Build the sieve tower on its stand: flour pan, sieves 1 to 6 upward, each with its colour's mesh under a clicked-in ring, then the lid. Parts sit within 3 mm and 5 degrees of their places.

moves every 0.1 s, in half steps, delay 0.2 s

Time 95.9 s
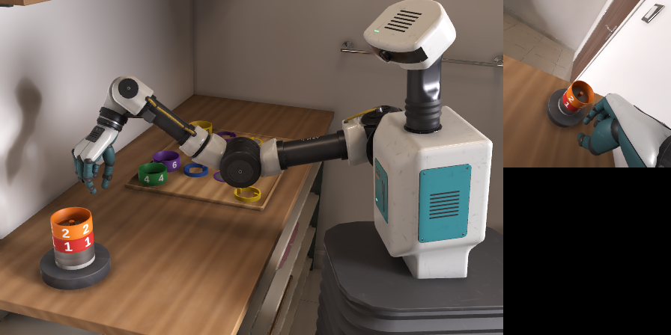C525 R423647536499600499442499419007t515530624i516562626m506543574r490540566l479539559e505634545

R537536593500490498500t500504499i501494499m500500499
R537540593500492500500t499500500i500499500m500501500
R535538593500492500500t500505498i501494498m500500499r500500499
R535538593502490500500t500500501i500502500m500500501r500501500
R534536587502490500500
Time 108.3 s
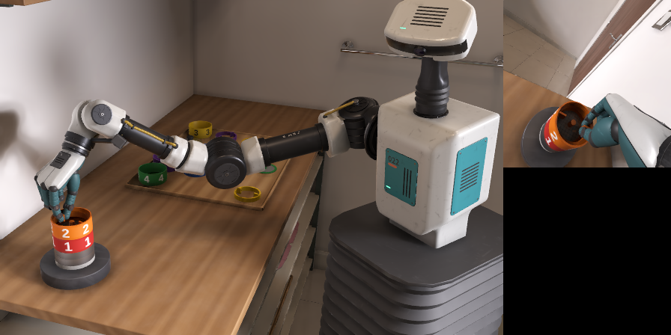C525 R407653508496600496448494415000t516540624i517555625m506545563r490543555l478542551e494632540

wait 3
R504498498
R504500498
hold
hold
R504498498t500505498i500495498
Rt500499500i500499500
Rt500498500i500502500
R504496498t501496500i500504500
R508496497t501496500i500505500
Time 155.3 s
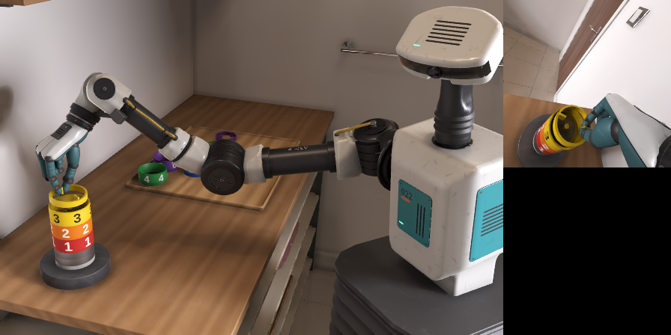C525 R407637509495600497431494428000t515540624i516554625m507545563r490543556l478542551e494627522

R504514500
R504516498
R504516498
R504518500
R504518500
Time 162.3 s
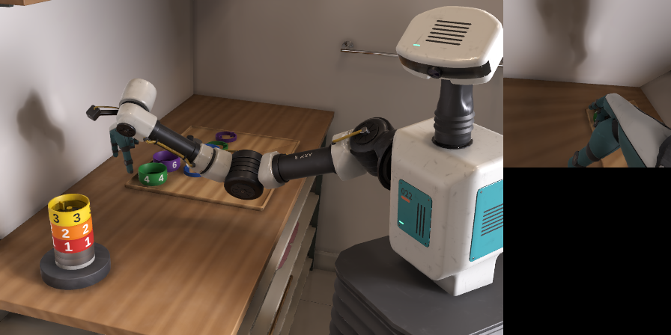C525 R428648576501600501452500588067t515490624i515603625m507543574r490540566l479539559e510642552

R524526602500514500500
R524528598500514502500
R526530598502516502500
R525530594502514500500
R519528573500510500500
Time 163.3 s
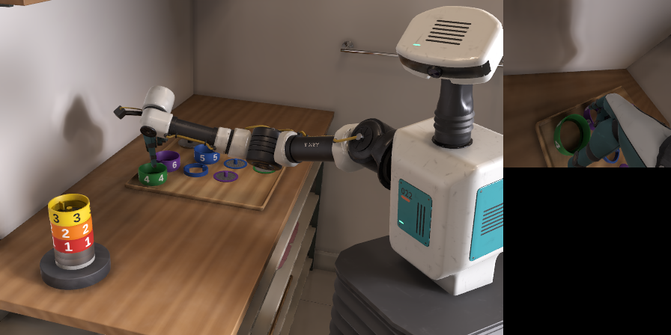C525 R437665619501600501471500596067t515490624i515603625m507543574r490541566l479539559e520635569

R506500497
R504498498
hold
hold
hold
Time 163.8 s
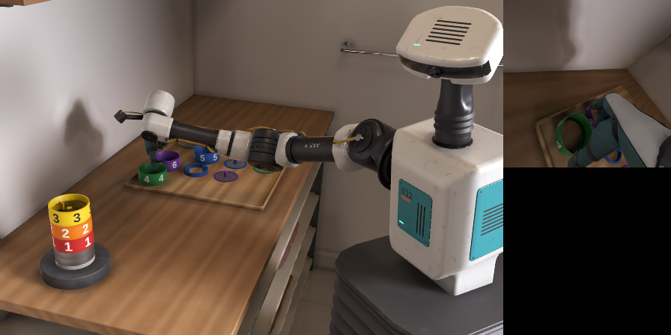C525 R437667619501600501471499596067t515490624i515603625m507543574r490541566l479539559e521636569

hold
hold
R506494499
R506494497
hold
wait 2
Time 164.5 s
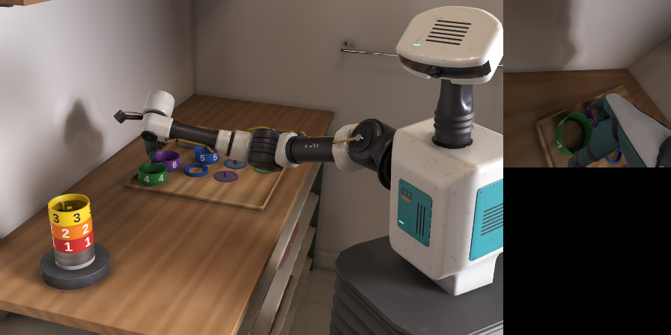C525 R437666618501600501471499596067t515490624i515603625m507543574r490541566l479539559e521636569

R508512499498500502500
R510530499
R508536499498500502500
R506530499t500507501i500495501
R504522498
R504514498i500496500
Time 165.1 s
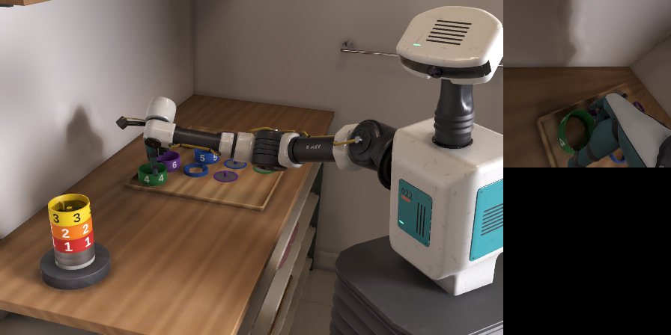C525 R438672618500600500471501596067t515490624i515603625m507543574r490541566l479539559e523637571

Rt499500500i500505499
Rt500509502i500498501m500500499r500500499
R506500499t500519502i500488502m500500497r500500497l501500498
Rt501524501i501478502
Rt501521501i501478502m500500497r500500497l501501497
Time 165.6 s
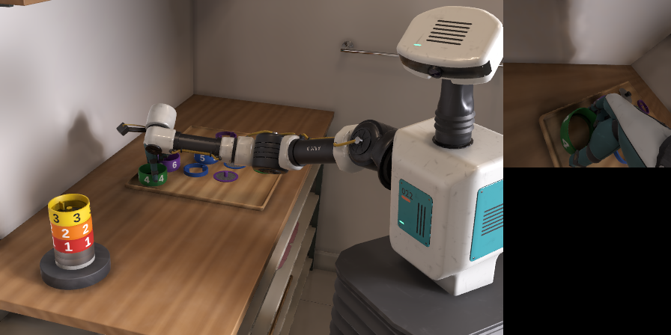C525 R438676618500600499471501596057t515498625i515597626m507543573r490541566l479539559e523638570

Rt501521501m500500497r500500497
Rm500500497r500500497l500500497
R504494498m500500497r500500497l500500498
R504486498m500500497r500500497l500500498
R506474499m500500497l500501498
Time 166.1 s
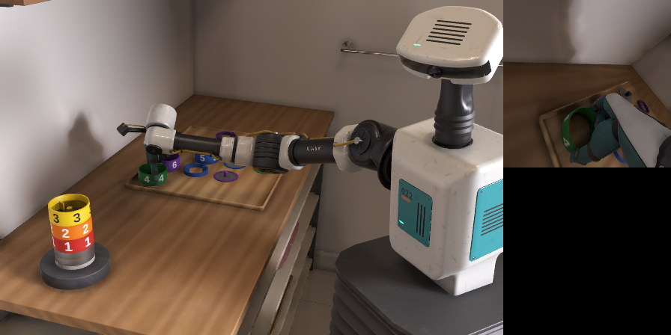C525 R438676618500600499471501596054t515499625i515593627m507544568r490540560l479539555e523638570

R506456499m500500497r500501497l500501498
R506442499
R504438498
R506446499m500501499r499501499l500501499
R506468497
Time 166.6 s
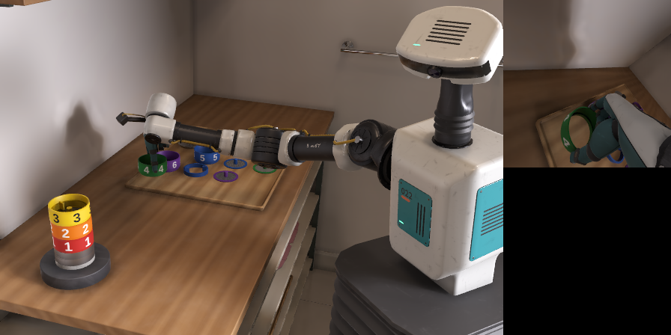C525 R438665619500600499471500596054t515499625i515593627m507544564r490541557l479540552e522634571

hold
R504494498t501522500m500501499r500501499
hold
hold
R502482480500498500500
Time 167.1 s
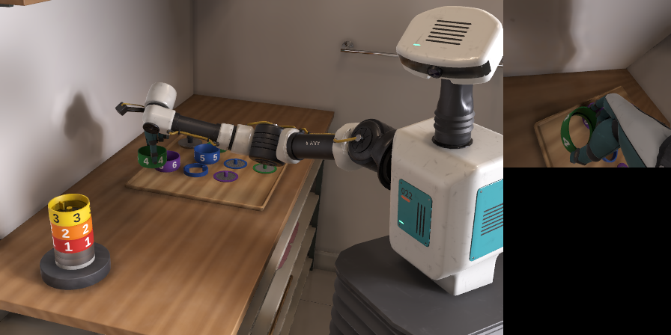C525 R438662618500600499471501596054t515500625i515593627m507545563r490542556l478541551e522633571

R497468457500494500500
R489462428502492502500
R483462405500490500500
R482462397500490500500
R481460395500488500500
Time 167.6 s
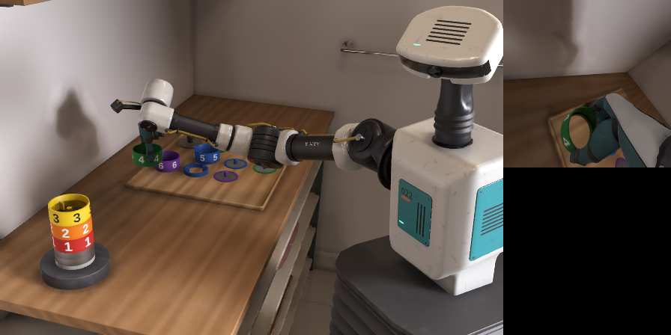C525 R435655605500600500466500594054t515500625i515593627m507545562r490543556l478541551e519635568

R483462395500488500500
R482462397500488500500
R480462397500488500500
R481464395500490498500
R480464397500490498500
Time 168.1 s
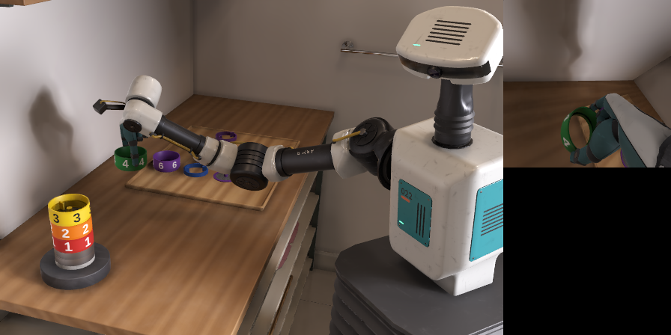C525 R428645577500600500456500590054t515500625i515593627m507545562r490543556l478541551e508641549

R480464397500488500500
R481464395500488500500t502522501
R480466397500488500500
R480466397500488500500
R480466397500488500500
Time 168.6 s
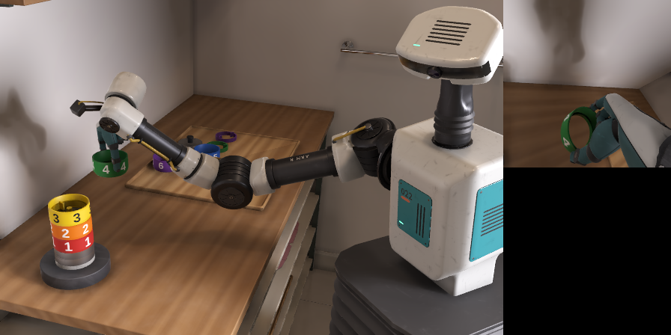C525 R422637548500600501447500585055t516500625i515593627m507545562r490543556l478541551e498638524

R480468397500490500500
R481468395500490500500
R481474393500488500500
R480480397500488502500
R484490415500492502500
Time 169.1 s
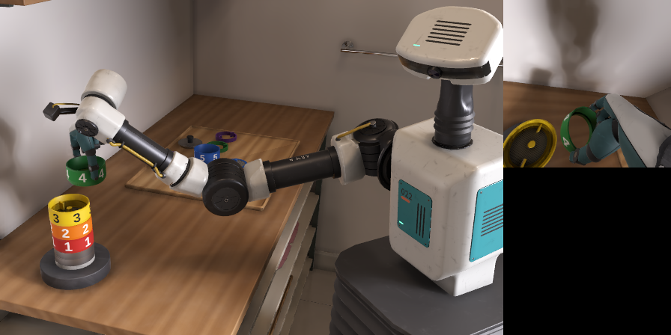C525 R416629520501600501438500579055t516500625i515593627m507545562r490543556l478541551e495628502

R491496440498494500500
R496502467
R498506484
R501506492
R502504496
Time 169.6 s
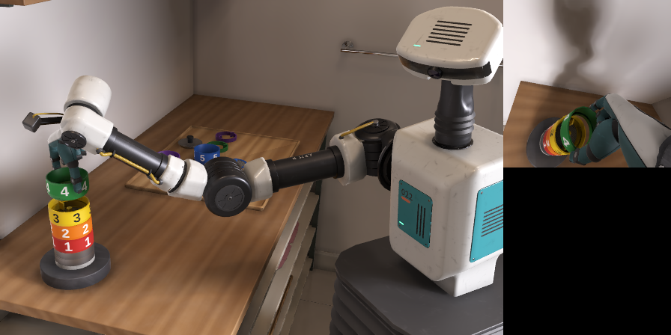C525 R412629506501600500435500576055t516500625i515593627m507545562r490543556l478541551e495624493

R504500498
hold
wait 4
R502498500
hold
hold
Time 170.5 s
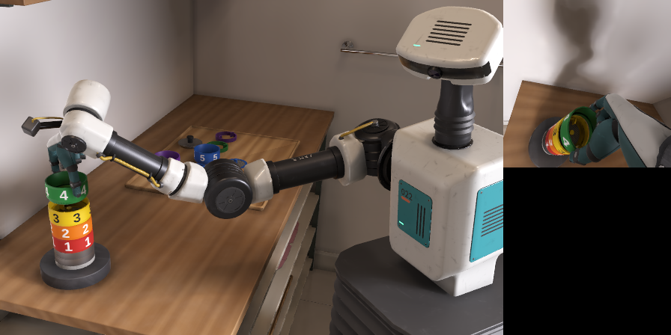C525 R412631505501600500435500576055t516500625i515593627m507545562r490543556l478541551e496625493

R504496500
hold
R504496500502500500500
R504506500504500500500
R504516498504500500500
R504516498t500522501
R504510498
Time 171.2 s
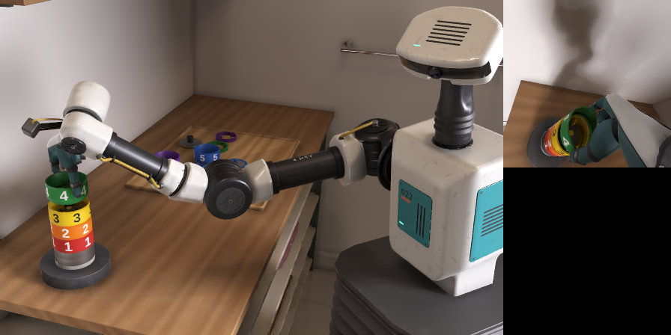C525 R412632506501600502435499576055t516500625i515593627m507545562r490543556l478541551e496625493

R504506500
R504502500
R504500498
R505500495
R504500497
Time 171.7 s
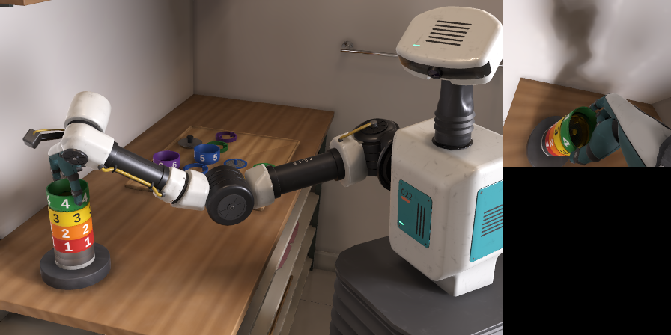C525 R412636506501600502435499576055t516500625i515593627m507545562r490543556l478541551e497629493

hold
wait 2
Rt500511501i500491501
Rt500501500i500499500
R504492500t500498500i500502500
R504490500t500496500i500503500
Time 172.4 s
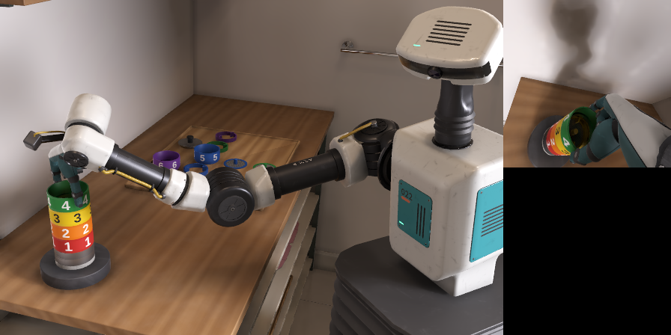C525 R412636506501600502435499576055t516499625i515594627m507545562r490543556l478541551e497629493

R504482498t500492499i500506499m500499503r500499502l500499502
R504474498t500491498i500508498m500499506r500497503l500499504
R502462498i500509497r500498506l500499503
R502456498t500497499i500505498m500500506r500499504l501499505
R504468498m500500506r500500503l501499504
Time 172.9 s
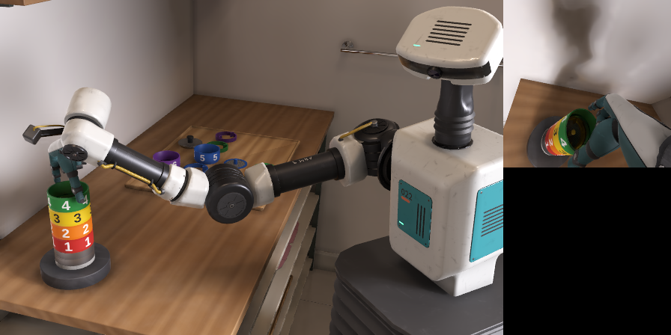C525 R412631506501600502435499576070t515488623i515603625m507544568r490540559l478540554e496626493

Rm500499505r500500502l501499504
Rr500500502l500500502
Rr500500502
Rr500500502l500500501
Rr500500502
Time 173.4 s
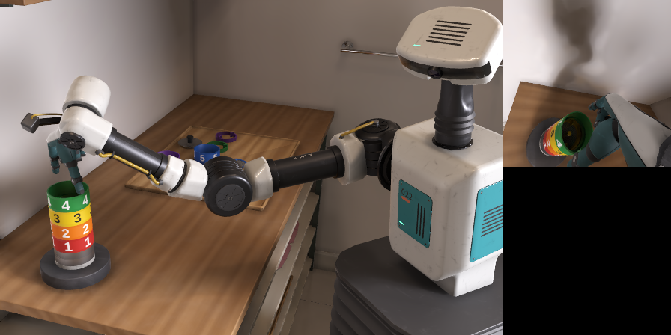C525 R412628505501600502435499576070t515487623i515602625m507543574r490540564l478539559e496623492

B499500496
B498500486
B496499475
B494498464
B492498453
B490498444
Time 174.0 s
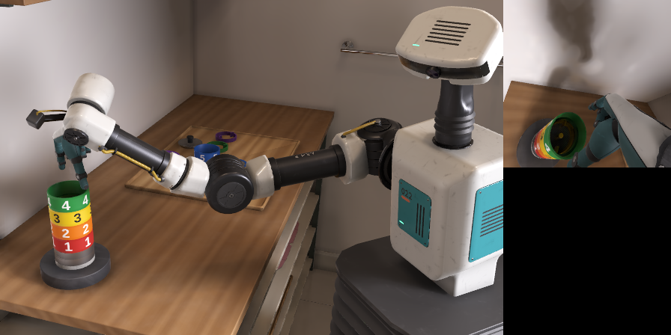C525 R415628516501600503439499579070t515487623i515602625m507543574r490540566l478539560e498623501

R504494498 B489498438
B489498432
B488499426
B487498423
B487498422
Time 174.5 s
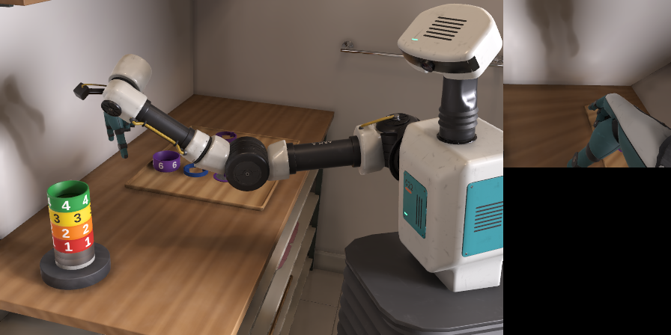C525 R434628563501600502459499591070t515487623i515602625m507543574r490540566l478539560e512623530

B487498423
B487498427
B488498430
B489498436
B491498444
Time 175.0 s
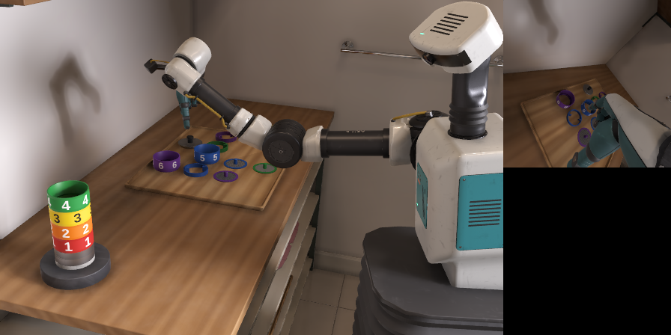C525 R472628612502600501486499599070t515487623i515602625m507543574r490540566l478539560e537623558

B492499452
B494499461
B496499472
B497499484
hold
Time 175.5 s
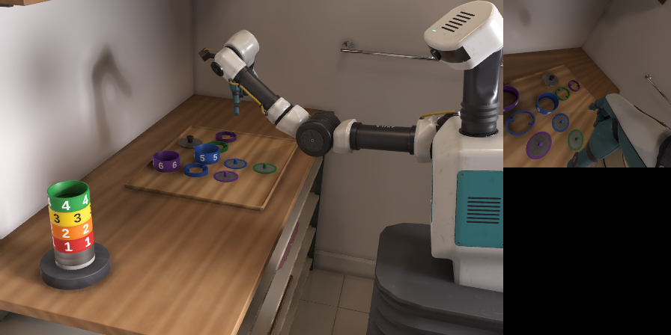C525 R503628637502600501505499600070t515487623i515602625m507543574r490540566l478539560e555623570

hold
hold
hold
hold
hold
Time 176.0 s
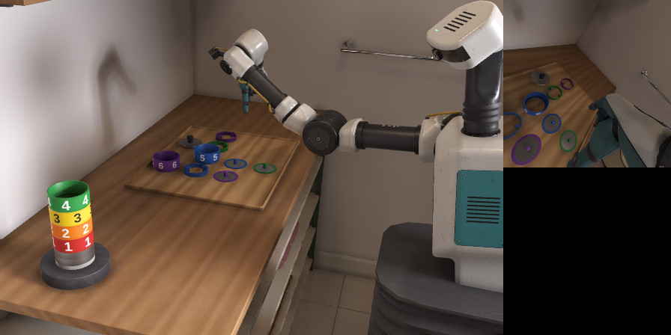C525 R506628639502600501507499600070t515487623i515602625m507543574r490540566l478539560e556623571

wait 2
R500496496
R508494499t500513501i500492500
R527490507t500517501i500489500
R548500516i500489500
R560532519500500502500t500512500i500489500
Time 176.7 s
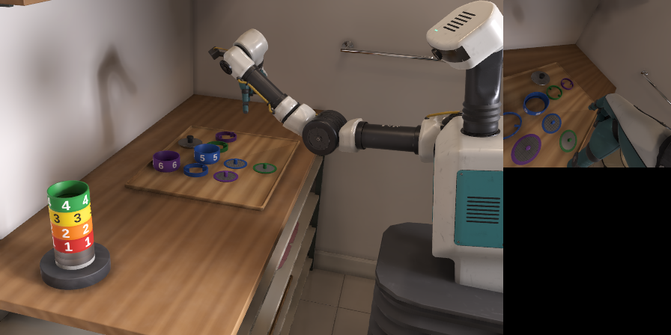C525 R507628639502600501507499600061t516494624i515597626m507543574r490540566l478539560e557624572

R556568519t499514500i499487500
R541594513t500514500i500488500
R525602507498500502500t500512500i500489500
R518604504t500509500i500488500
R516598504t500508500i500489500
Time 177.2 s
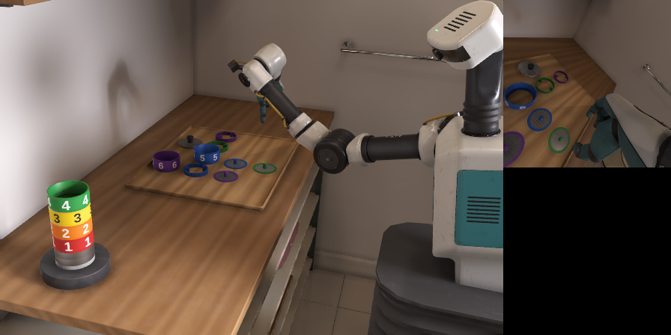C525 R520644644501600501507499600029t515516624i515578625m507543574r490540566l478539560e569644577

R510576499t500507500i500494500
R506552499t500502500i500497500
R502530498500498502500t500503500
R502518498t500503499i500494499
R502508498t500501500i500499500
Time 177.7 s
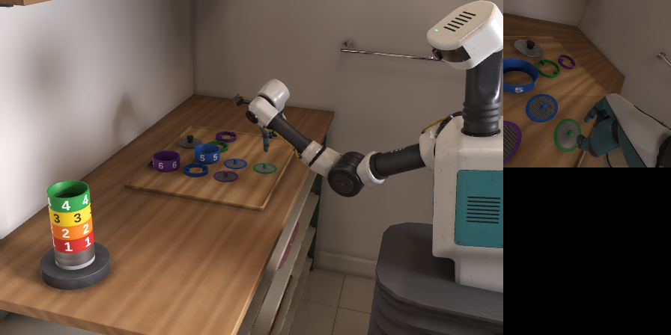C525 R523665645500600500507500600014t515526624i515567626m507543574r490540566l478539560e577655576

R502502498t500501500
hold
R500498498
hold
hold
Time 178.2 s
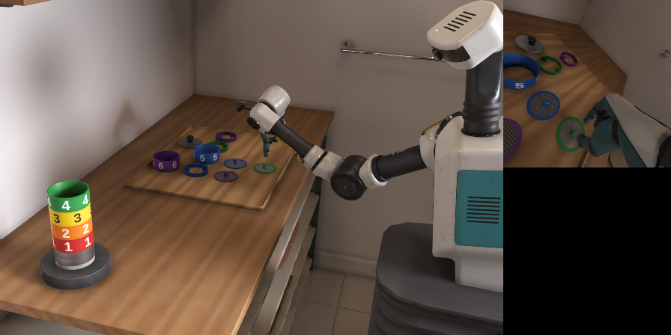C525 R523668645500600500506500600011t515528624i515565626m507543574r490540566l478539560e578656576

R502516496
R502536496500500498500
R502544498
R500536498t500504500i501494500
R500526496
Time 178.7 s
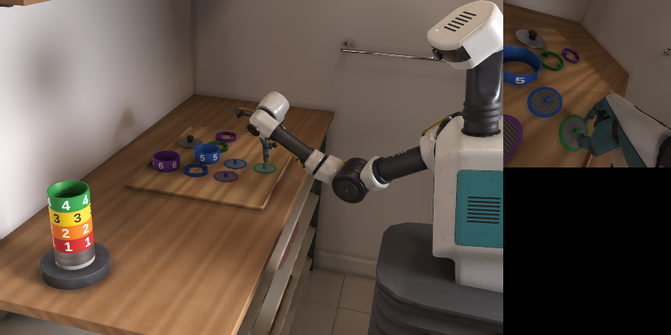C525 R523674645501600500506500600011t515528624i515565626m507543574r490540566l478539560e579658576

R500514498i500494500
R502506498t500504500i500494500
Ri500494500
Rt500504500i501494500
Rt500502499i501496498
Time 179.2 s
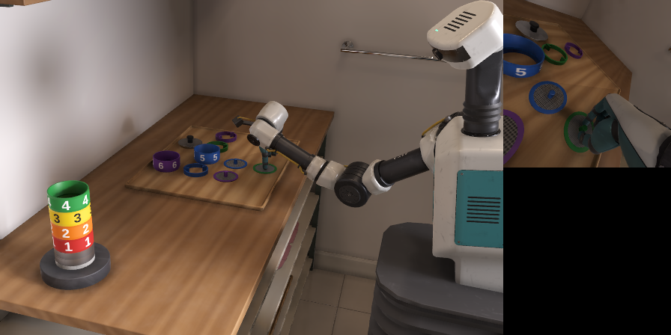C525 R523680645500600500506500600002t515533624i516557626m507543574r490540566l478539560e581661575

Rt500508497i501491496m500500498r500500498l501500498
R500496498t501513495i502486494m500500497r500500497
R500486498t501515496m500500497l501500497
R500474496t501514496m500500497r500500497
R502456496m500500497r500500497l501500497
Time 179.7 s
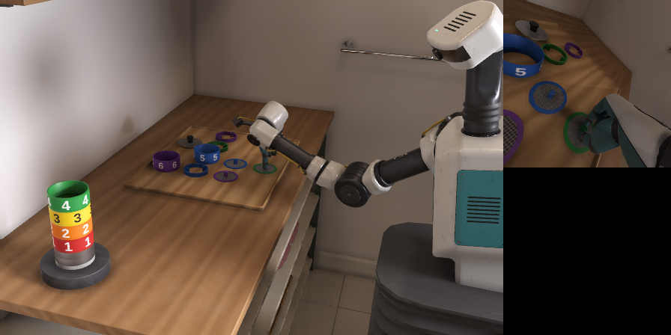C525 R523679645501600500506500600001t515534624i516555625m507543571r490540563l479539558e581660575

R502442498m500500497
R500438498t502513496m500500497r500500497l500500498
R500438498m500500497l500500498
R500420500502500500500
R498400500m500500497r500501498l500501498
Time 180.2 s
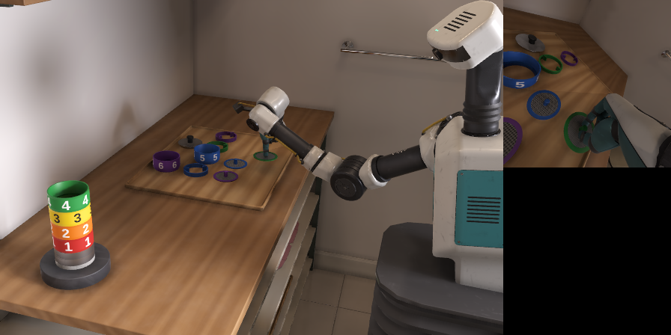C525 R523666645500600500506500600001t515534624i516556626m507544567r490540559l479539554e577655576

R496388500502502500500
R496386500
R494388501502500498500m500501498r499501499l500501499
R492392503
R487420506502500500500
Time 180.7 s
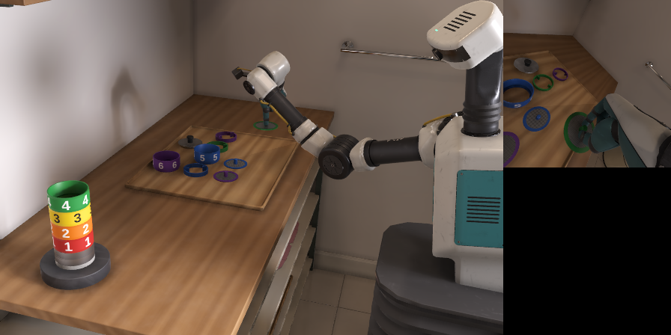C525 R521637646501600502507498600001t515534624i516556626m507544564r490541557l479540552e567638579

R485448510r500502499l500501499
R487478508
R489492505
R496498502
hold
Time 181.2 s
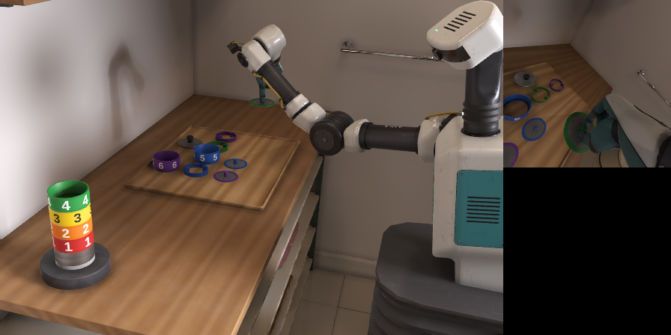C525 R517626649501600502507498600001t515534624i516556626m507545563r490543556l478542551e562625579

hold
hold
B500500502
B501500509
B502499520
B503498530
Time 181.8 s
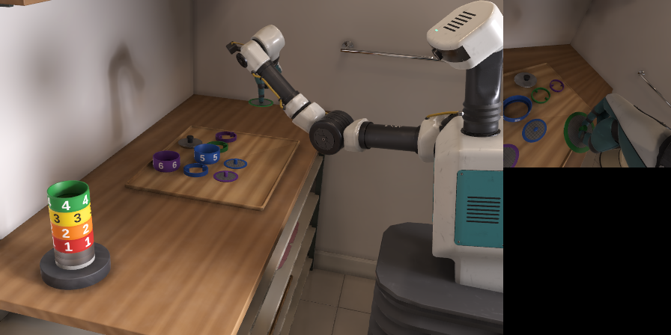C525 R517626649501600502506498600001t515534624i516556626m507545563r490543556l478542551e561626578

B504498539
R500496498 B506498548
B506498557
B507498563
B508497569
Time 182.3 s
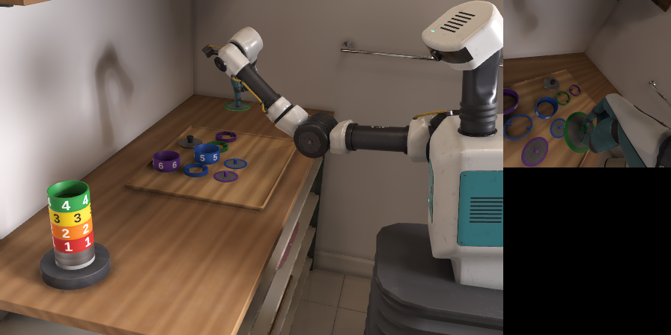C525 R496626636500600502494498600001t515534624i516556626m507545563r490543556l478542551e549625571

B508497573
B508497576
B508497579
B508497579
B509497579
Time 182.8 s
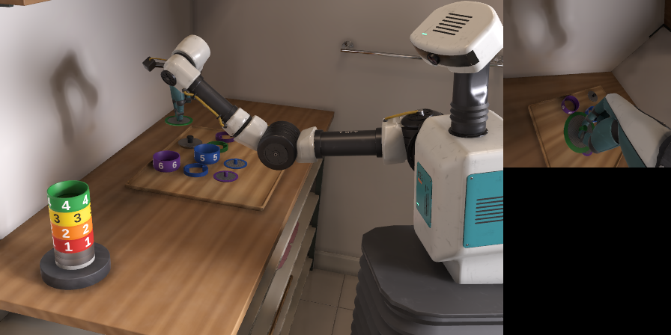C525 R452626595500600502465498594001t515534624i516556626m507545563r490543556l478542551e520625546

B509497575
B508498571
B507498567
Rt503513496 B506498560
B505498553
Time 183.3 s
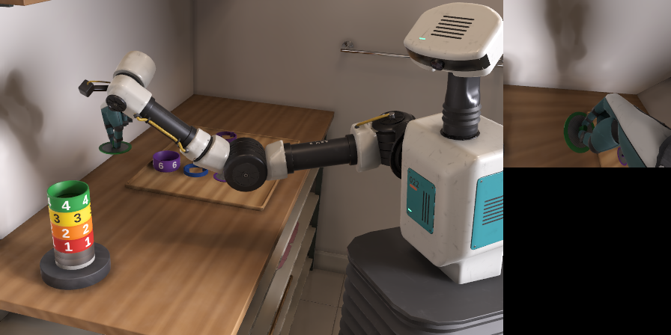C525 R423626543499600502440498580001t515534624i516556626m507545563r490543556l478542551e502625516

B505498545
B504498537
B503498527
B502499517
hold
